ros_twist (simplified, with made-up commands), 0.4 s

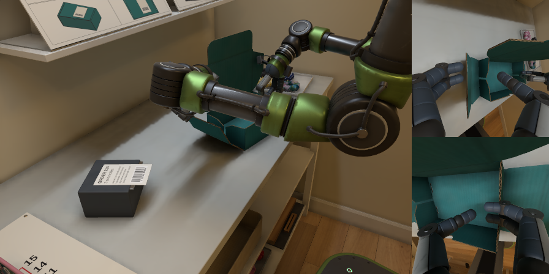R 519 -83 844, 17 32 -93, 2 -95 -32, 13, tips 0 -15 130, 12 14 130, -12 16 131. L 548 195 931, 48 -48 -73, -14 -87 48, 56, tips 0 37 135, 12 -36 136, -12 -36 136. Base. Camera -5 747 1289, 59 -62 -51, -74 -67 -4

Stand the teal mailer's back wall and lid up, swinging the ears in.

right_twist: {linear: {x: 0.000, y: 0.000, z: 0.000}, angular: {x: 0.00, y: 0.00, z: 0.00}}
right_gripper: {position: 0.018}
right_thumb: {thumb_x: 0.000, thumb_y: 0.000, thumb_z: 0.000}
right_index: {index_x: 0.000, index_y: 0.000, index_z: 0.000}
right_middle: {middle_x: 0.000, middle_y: -0.003, middle_z: -0.002}
left_twist: {linear: {x: 0.004, y: 0.106, z: -0.110}, angular: {x: -0.22, y: 0.23, z: 0.05}}
left_gripper: {position: 0.056}
left_thumb: {thumb_x: 0.000, thumb_y: 0.000, thumb_z: 0.000}
left_index: {index_x: 0.000, index_y: 0.000, index_z: 0.000}
left_middle: {middle_x: 0.000, middle_y: 0.000, middle_z: 0.000}
cmd_vel: {linear: {x: 0.000, y: 0.000}, angular: {z: 0.000}}
